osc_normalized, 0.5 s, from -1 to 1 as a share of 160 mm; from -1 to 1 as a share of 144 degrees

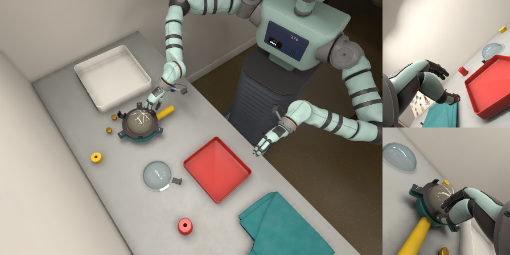R 674 -260 95, 20 -4 -98, 96 -18 20, 14, tips 13 26 104, 18 53 105, 4 53 105. L 564 199 168, 55 -5 -83, -83 7 -55, 50, tips 13 -8 104, 18 -70 106, 3 -71 105. Base. Camera 999 240 979, -36 -31 -88, -67 75 1

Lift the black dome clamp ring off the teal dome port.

[-0.004, -0.003, -0.093, 0.000, 0.000, 0.000, 0.64, 0.000, 0.000, 0.000, 0.000, 0.000, 0.000, 0.000, 0.000, 0.000, 0.000, 0.000, 0.000, 0.000, 0.000, 0.000, -0.25, 0.000, 0.000, 0.000, 0.000, 0.000, 0.000, 0.000, 0.000, 0.000, 0.000, 0.000, 0.000]
